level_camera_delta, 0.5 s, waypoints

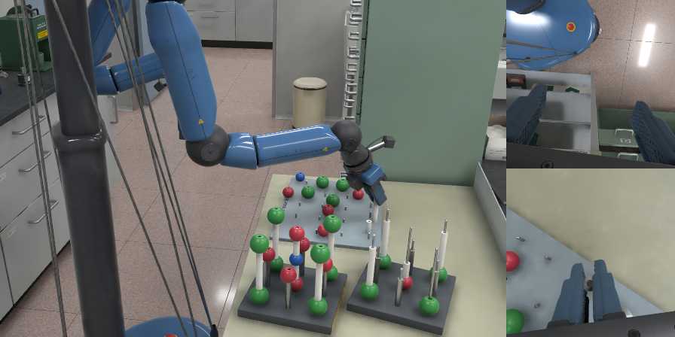R 316 680 1351, 46 85 27, 51 0 -86, 12. L -186 613 1666, 0 100 0, 27 0 96, 94. Base. Camera 761, 0 41 91, 100 0 0

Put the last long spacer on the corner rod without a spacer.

R500482494500499500497 L500499500 B499501500
